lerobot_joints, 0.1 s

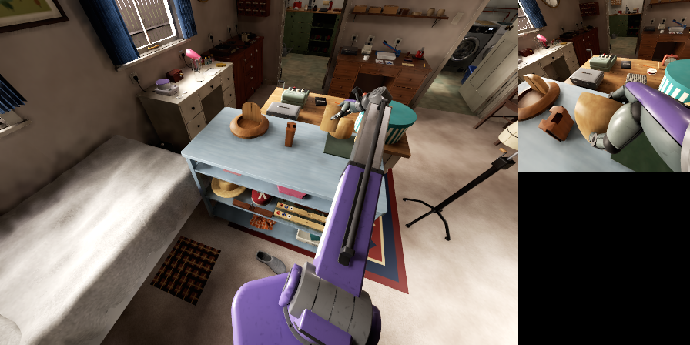R joints 39 99 286 40 -72 1, 787 -395 243, 22 61 -76, 88 -45 -11, 45, tips 15 15 122, 21 75 123, 4 76 123, -13 75 119, -27 74 108. Torso joints 626. Base. Head -12 49. Camera 33 154 754, 65 -13 -75, -20 -98 0
{"j1.pos": 39.1, "j2.pos": 99.2, "j3.pos": 285.8, "j4.pos": 40.2, "j5.pos": -72.4, "j6.pos": 1.0, "grip.pos": 49, "thumb_x.pos": 14.8, "thumb_y.pos": 15.1, "thumb_z.pos": 122.3, "index_x.pos": 21.5, "index_y.pos": 74.7, "index_z.pos": 123.3, "middle_x.pos": 3.7, "middle_y.pos": 75.8, "middle_z.pos": 122.5, "ring_x.pos": -12.9, "ring_y.pos": 75.1, "ring_z.pos": 119.3, "little_x.pos": -27.1, "little_y.pos": 74.1, "little_z.pos": 107.7, "t1.pos": 626.4, "forward.pos": 0.0, "left.pos": 0.0, "turn_left.pos": 0.0, "pan.pos": -11.5, "tilt.pos": 48.6}

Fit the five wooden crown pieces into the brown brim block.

{"j1.pos": 39.2, "j2.pos": 99.2, "j3.pos": 286.8, "j4.pos": 40.3, "j5.pos": -72.5, "j6.pos": 0.9, "grip.pos": 33, "thumb_x.pos": 16.6, "thumb_y.pos": 40.9, "thumb_z.pos": 116.1, "index_x.pos": 21.0, "index_y.pos": 57.4, "index_z.pos": 120.2, "middle_x.pos": 3.8, "middle_y.pos": 70.4, "middle_z.pos": 121.4, "ring_x.pos": -12.6, "ring_y.pos": 71.7, "ring_z.pos": 118.7, "little_x.pos": -26.6, "little_y.pos": 73.4, "little_z.pos": 107.8, "t1.pos": 626.5, "forward.pos": 17.0, "left.pos": 51.4, "turn_left.pos": 0.0, "pan.pos": -11.5, "tilt.pos": 48.6}
